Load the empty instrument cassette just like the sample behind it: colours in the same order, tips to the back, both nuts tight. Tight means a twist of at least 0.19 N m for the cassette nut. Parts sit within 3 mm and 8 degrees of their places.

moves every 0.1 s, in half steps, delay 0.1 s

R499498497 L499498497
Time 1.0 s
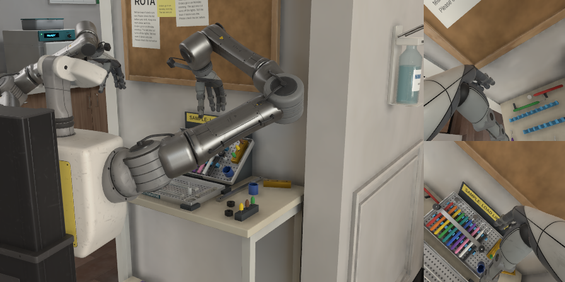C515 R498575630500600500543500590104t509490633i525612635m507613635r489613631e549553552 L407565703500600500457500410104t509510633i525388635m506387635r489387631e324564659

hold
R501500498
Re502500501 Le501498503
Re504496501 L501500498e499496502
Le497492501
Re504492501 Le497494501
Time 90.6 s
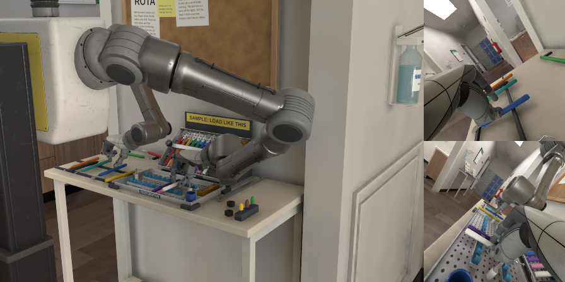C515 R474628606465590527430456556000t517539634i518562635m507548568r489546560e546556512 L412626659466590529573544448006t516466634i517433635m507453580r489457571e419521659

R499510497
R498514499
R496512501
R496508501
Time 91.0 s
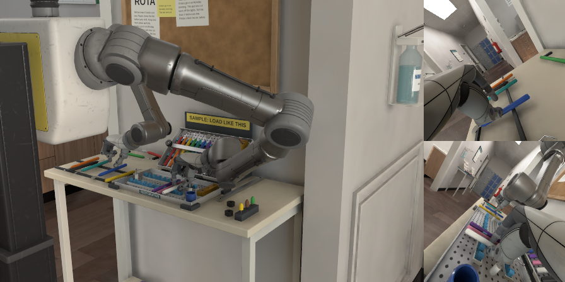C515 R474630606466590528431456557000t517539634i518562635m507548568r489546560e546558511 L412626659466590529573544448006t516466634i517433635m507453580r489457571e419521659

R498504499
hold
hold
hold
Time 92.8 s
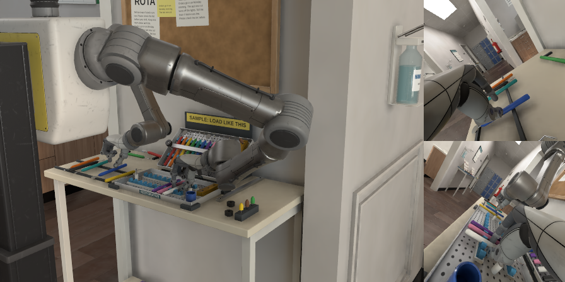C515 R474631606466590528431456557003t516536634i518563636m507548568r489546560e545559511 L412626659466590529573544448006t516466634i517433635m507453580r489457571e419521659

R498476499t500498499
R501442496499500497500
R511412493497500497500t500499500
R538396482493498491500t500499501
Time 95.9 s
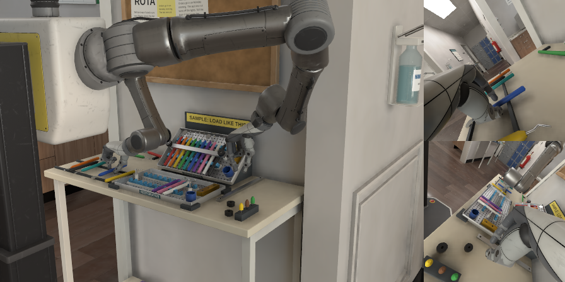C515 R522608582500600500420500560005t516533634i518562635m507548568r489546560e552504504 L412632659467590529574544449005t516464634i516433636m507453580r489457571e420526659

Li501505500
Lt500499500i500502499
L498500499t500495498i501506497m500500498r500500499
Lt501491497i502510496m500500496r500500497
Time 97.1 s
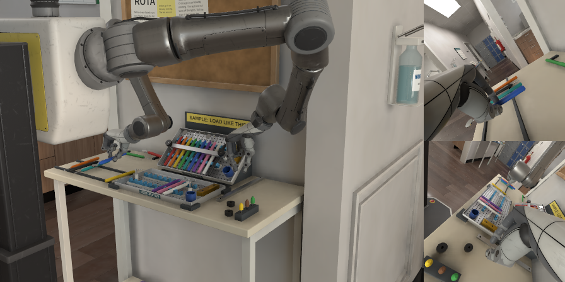C515 R522608582500600500420500560005t516533634i518562635m507548568r489546560e552504504 L413619658464590526578544455000t517461634i517438635m507452573r489456564e418516661

L543490468498416499500
L545500467497408501500t501490497m500500497r500499498
L546500465498408499500
L544500465498406499500
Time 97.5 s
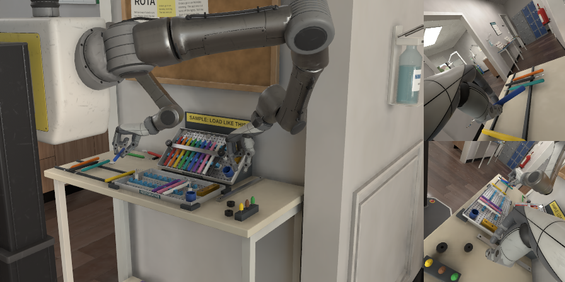C515 R522609583500600500420500560005t516533634i518562635m507548568r489546560e552504504 L422616650456590503590544502000t517461634i517438635m507452569r489455561e413521663

L542500464499406497500t501490497i502510497m500499499r500499499
L540502465499406497500e450540521
L540502465499406497500
L540502463497406497500
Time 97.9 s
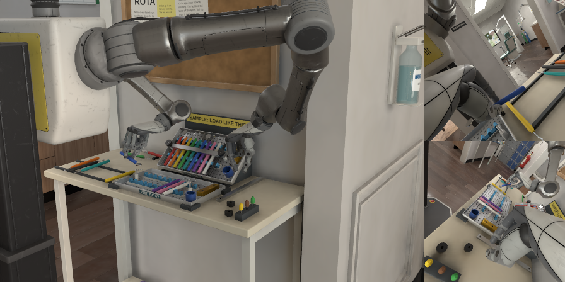C515 R522608582500600500420500560005t516533634i518562635m507548568r489546560e552504504 L432616642464590475570544557000t517461634i518438635m507451568r489454560e405530667

L539500461497406497500
L539500461499406497500
L539500461499404496500
L538498458499404496500e383516519
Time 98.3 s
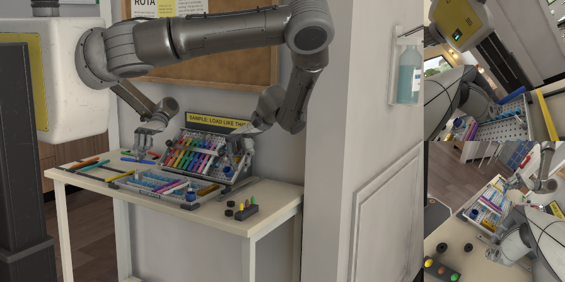C515 R522608583500600500420500560005t516533634i518562635m507548568r489546560e552504504 L442616633486590459521543588000t517461634i518438635m507451568r489454560e388534673

L539500456498404495500e380518511
L539502456498406495500
L537510456499406496500
L534530459501414496500
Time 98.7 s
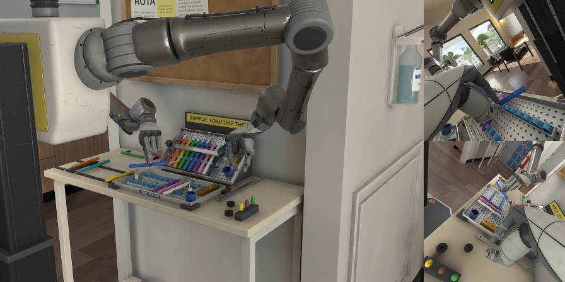C515 R522608582500600500420500560005t516533634i518562635m507548568r489546560e552504504 L453616623519590461457543579000t517461634i518438635m507451568r489454560e360540675

L527550465501428496500
L518550479499450496500
L508536488499472496500
L502518494501486498500
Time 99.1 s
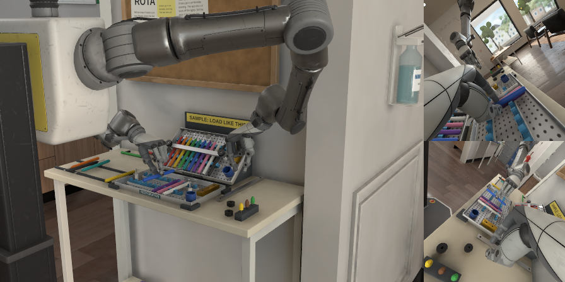C515 R522608582500600500420500560005t516533634i518562635m507548568r489546560e552504504 L459624618533590473429543556000t517461634i518438635m507451568r489454560e351553671

hold
hold
hold
L498502499
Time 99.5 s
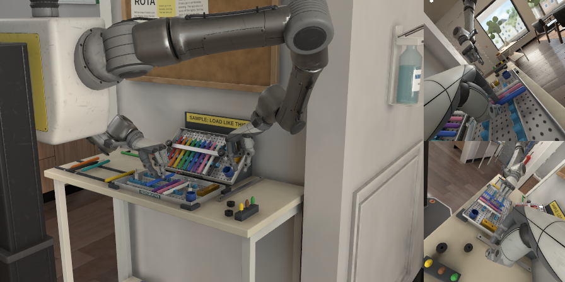C515 R522608583500600500420500560005t516533634i518562635m507548568r489546560e552504504 L459626618536590475426544551000t517461634i518438635m507451568r489454560e349558669

L500506500
L500508500
L501508498
L499510497
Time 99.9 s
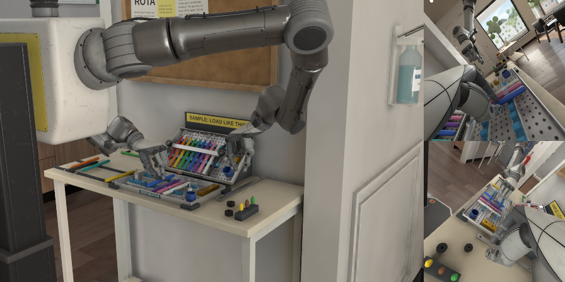C515 R522608583500600500420500560005t516533634i518562635m507548568r489546560e552504504 L460628618536590475426544551000t517461634i518438635m507451568r489454560e349559668

L498514499
L497512501
L498508499
hold
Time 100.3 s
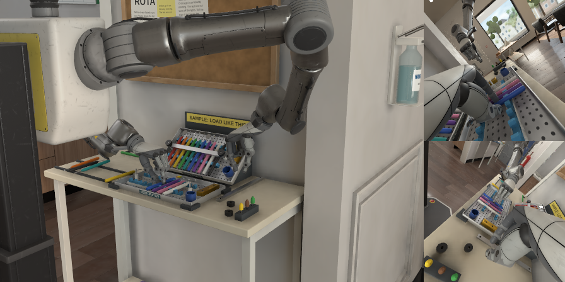C515 R522608582500600500420500560005t516533634i518562635m507548568r489546560e552504504 L460630618536590475426544551000t517460634i518438635m507451568r489454560e350561667

L498500499
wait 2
Lt499504500i500501500
Lt500503499i500501500
Li500501500
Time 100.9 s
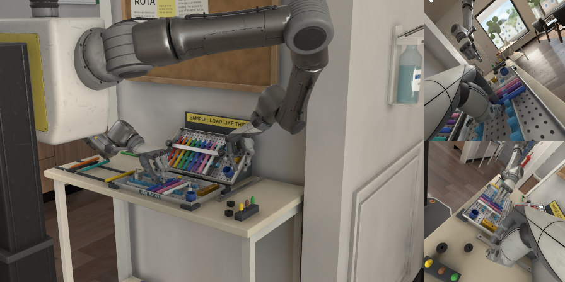C515 R522608582500600500420500560005t516533634i518562635m507548568r489546560e552504504 L460631618536590475426544551000t517461634i518438636m507451568r489454560e350561667

Lt499504500i500501500
Lt500502501
hold
Lt500499500
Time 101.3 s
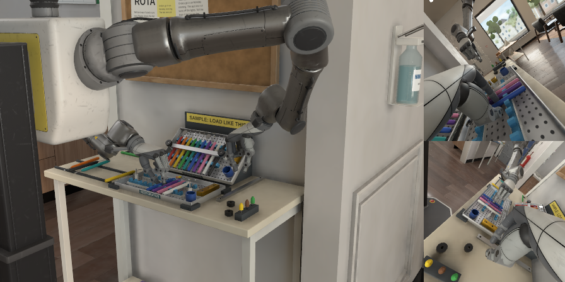C515 R522608582500600500420500560005t516533634i518562635m507548568r489546560e552504504 L460631618536590475426544551005t516465634i518437636m507451568r489454560e350561667

Lt500499500
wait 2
L498490499
L498476499
L495448502499504497500
L489426507498510499500t500501500
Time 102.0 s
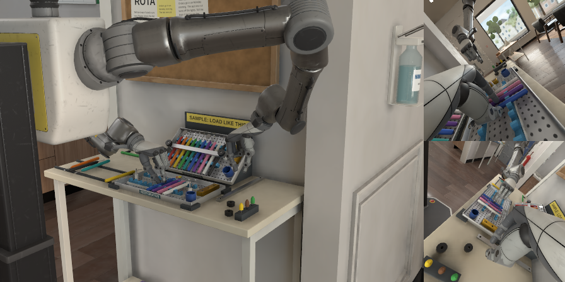C515 R522608583500600500420500560005t516533634i518562635m507548568r489546560e552504504 L460628618536590475426544552003t516464634i518438636m507451568r489454560e349560668

L477426517500530500500
L464442530500552500500
L452466547499572502500t500501501
L442486556499586504500
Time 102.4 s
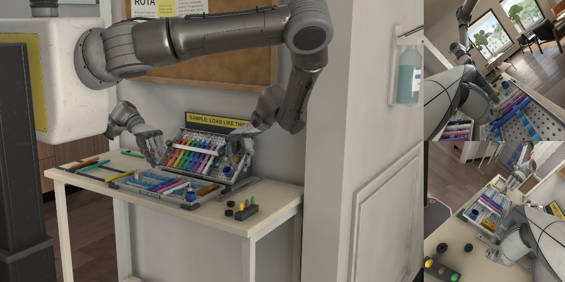C515 R522608582500600500420500560005t516533634i518562635m507548568r489546560e552504504 L454614622529590467442544569004t516465634i518438636m507451568r489454560e352543674

L439496559499594504500
L437500559499594504500
L438500555501594504500
L437498554502596505500
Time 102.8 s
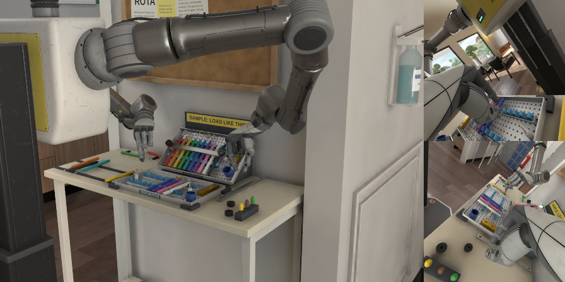C515 R522608583500600500420500560005t516533634i518562635m507548568r489546560e552504504 L441614634504589455495545589005t516466635i518438636m507451568r489454560e369533676

L437498552502596505500
L438500550502594505500
L438500550502594505500
L436498550504596506500e575470480
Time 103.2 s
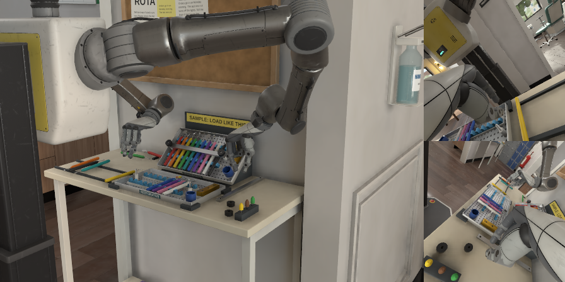C515 R522608583500600500420500560005t516533634i518562635m507548568r489546560e552504504 L427614645476590464550544575005t516466635i518438636m507451568r489454560e387531674

L434498549505596504500e565464483
L435498547503594503500e550460486
L432498548503594503500e538456488
L430498548503594503500
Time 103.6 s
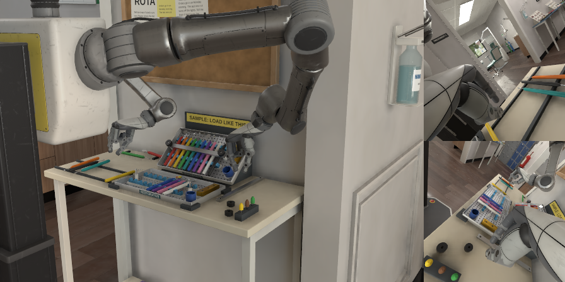C515 R522609582500600500420500560005t516533634i518562635m507548568r489546560e552504504 L414614656458590488585543529005t516466635i518438636m507451568r489454560e397523671

L430504548504596501500
L430518548504592501500
L436540543504584501500
R498498499 L445558536502570501500e507530498
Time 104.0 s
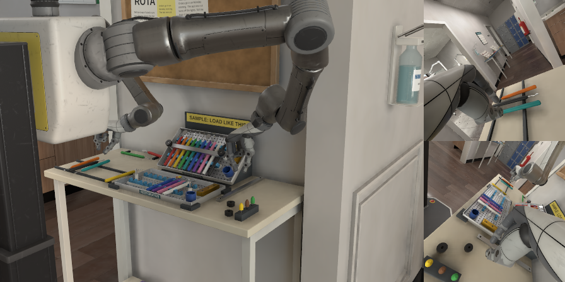C515 R522608582500600500420500560005t516533634i518562635m507548568r489546560e552504504 L400616668460590517586543472005t516466635i518438636m507451568r489454560e400514670

L462554523500548500500e496540501
L479536512500526500500e493536502
L490516503502512501500e495520502
hold
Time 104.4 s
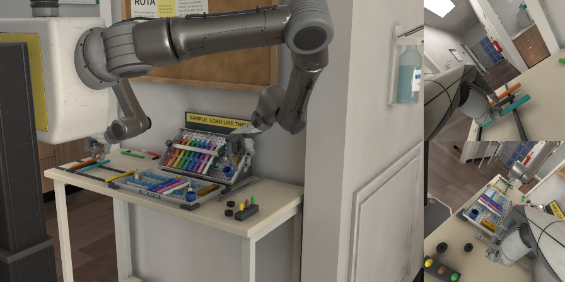C515 R522609583500600500420500560005t516533634i518562635m507548568r489546560e552504504 L394626672467590528574543448005t516466635i518438636m507451568r489454560e399519671

hold
L498500499
Lt500498500i499497500m499502509r500502508
L496508501500498500500t500501500i499494500
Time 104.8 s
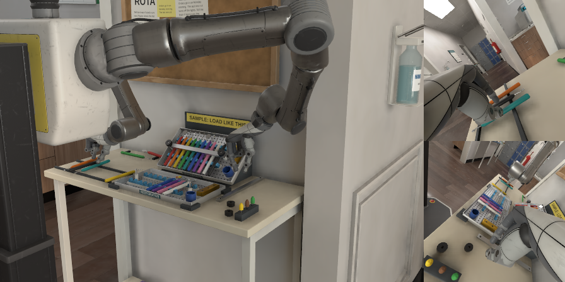C515 R522608582500600500420500560005t516533634i518562635m507548568r489546560e552504504 L394626672467590529573544448005t516466635i518438636m507451568r489454560e399520671

L495516502
L495524502r500501505
L496526501m500500502
L496520499m500500502
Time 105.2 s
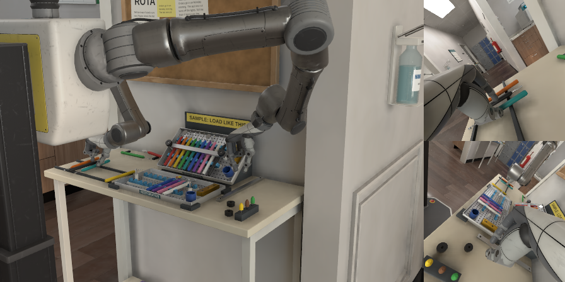C515 R522609582500600500420500560005t516533634i518562635m507548568r489546560e552504504 L393630673466590529573544448007t516466635i517433636m506453577r489456570e399523671

L498514499m500500502
Lm500500502
hold
Lt499504500
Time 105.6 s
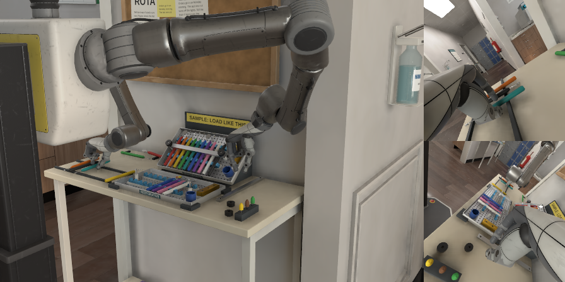C515 R522609582500600500420500560005t516533634i518562635m507548568r489546560e552504504 L393632673467590529573544448005t516464634i517432636m507453580r489457571e400526670

hold
Lt500501501i500504500
Lt500499501i500507499
Li500507499
L496502501t501497501i501506500
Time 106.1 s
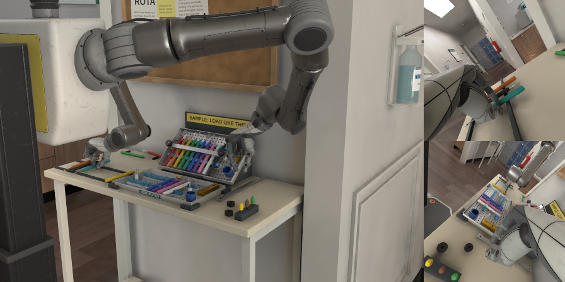C515 R522609582500600500420500560005t516533634i518562635m507548568r489546560e552505504 L393632673467590529573544448001t516463634i517437636m507453580r489457571e400526670

Lt500499500i501503499
Lt500495498i501507497m500500498r500500498
Lt501491496i502512495m500500496r500500497
Lt501491497r500500497
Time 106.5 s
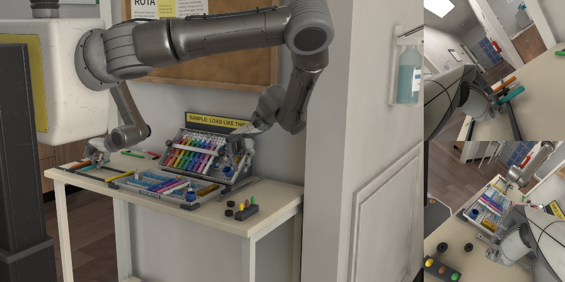C515 R522609582500600500420500560005t516533634i518562635m507548568r489546560e552505504 L393632673467590529573544448000t517462634i517438635m507453579r489457570e400526670

L496498499t501491497m500500497r500500497
L496490499t501491497m500500497r500500497
L498478499t501491497m500500497r500500497
L501450498500496500500t501490497m500500497r500499497
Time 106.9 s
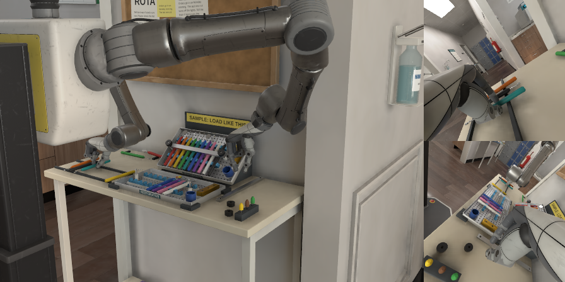C515 R522609582500600500420500560005t516533634i518562635m507548568r489546560e552505504 L393631673467590529573544448000t517462634i518439635m507453575r489456566e399525670

L504428495500490500500t501490497m500500497r500499497
L518430485500472500500
L532446475500452500500t501490497m500500497r500499497
L548472466498430499500
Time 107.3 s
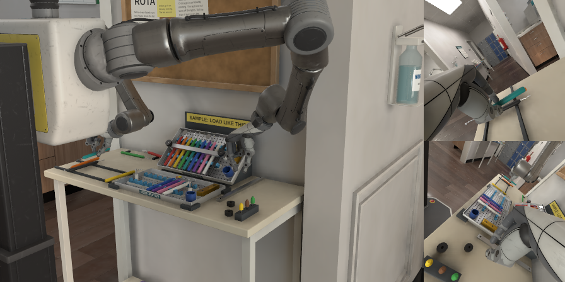C515 R522608582500600500420500560005t516533634i518562635m507548568r489546560e552504504 L396618670463590524580544459000t517462634i518439635m507453571r489455563e397516671

L558490461497416501500t501490497i501510497m500499497r500499498
L562500456497408501500
L561502453498406499500
L559502453499406497500
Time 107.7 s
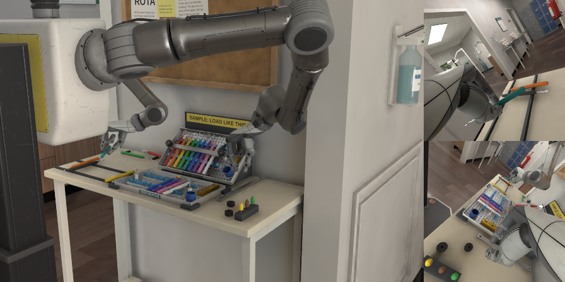C515 R522609583500600500420500560005t516533634i518562635m507548568r489546560e552504504 L408616661455589499589545510000t517462634i517439635m507452568r489454560e397521671

L557502452499408497500
L554502453497408497500e466544505
L554502453497406497500
L554500453499406497500
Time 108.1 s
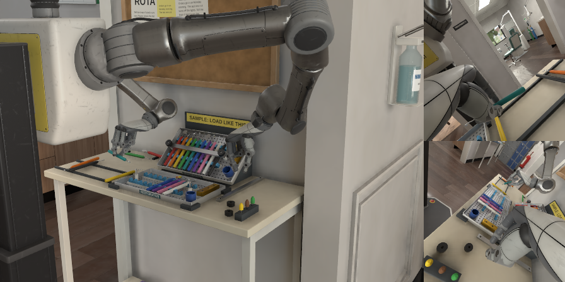C515 R522608582500600500420500560005t516533634i518562635m507548568r489546560e552504504 L421616650466590472565544562000t517462634i517439635m507452568r489454560e392531672

L553502451499406497500
L554500449499404496500
L552500448499404496500
L553498446498404495500e394516505
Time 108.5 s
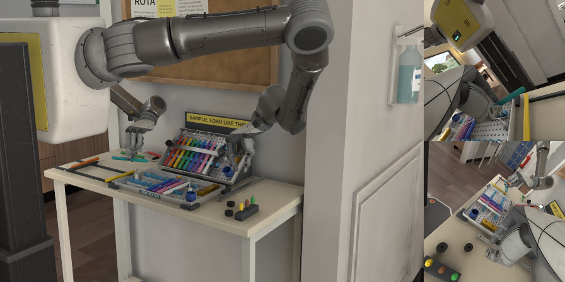C515 R522609582500600500420500560005t516533634i518562635m507548568r489546560e552504504 L434616639490590458514543589000t517462634i517439635m507452568r489454560e377536675

L553500446498406495500
L553502444499406496500
L553510444499406496500
L548530449499414496500
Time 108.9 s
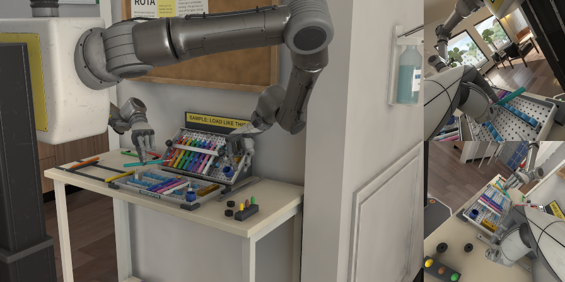C515 R522608582500600500420500560005t516533634i518562635m507548568r489546560e552504504 L448617627522590463451543576000t517462634i517439635m507452568r489454560e353541674

L540550457499426496500
L525548471501450496500
L512536485501472496500
L503518492501488496500
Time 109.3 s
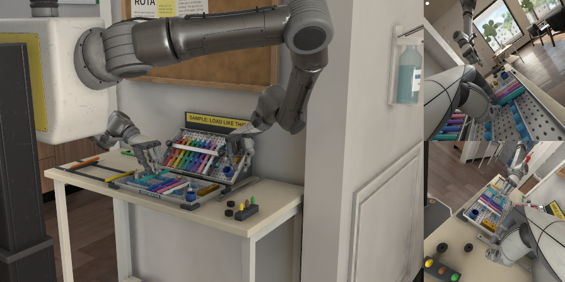C515 R522608582500600500420500560005t516533634i518562635m507548568r489546560e552504504 L455625621534590473428543554000t517462634i517439635m507452568r489454560e346553670

L499508496501494498500
hold
hold
hold
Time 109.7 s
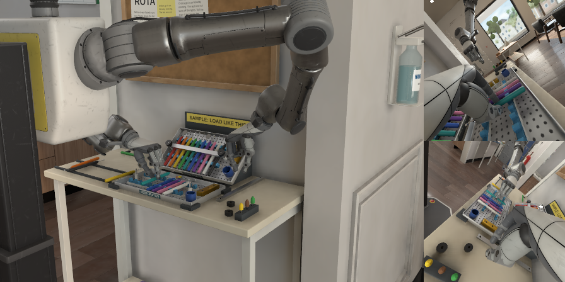C515 R522609582500600500420500560005t516533634i518562635m507548568r489546560e552504504 L455627621536590475426544551000t517462634i517439635m507452568r489454560e344558668

hold
L498500499
L501502498500502500500
L501506496
L501508498498502499500
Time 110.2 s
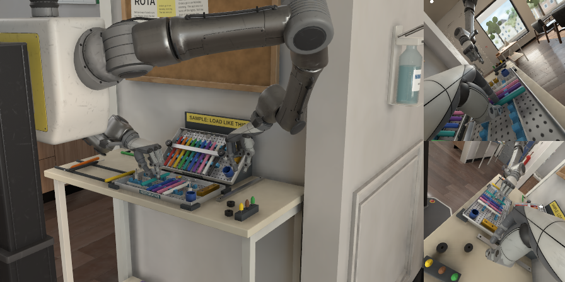C515 R522608582500600500420500560005t516533634i518562635m507548568r489546560e552504504 L455627621536590475427544552000t517462634i517439635m507452568r489454560e344558668

L499510497
L498512499
L498512499
L498508499
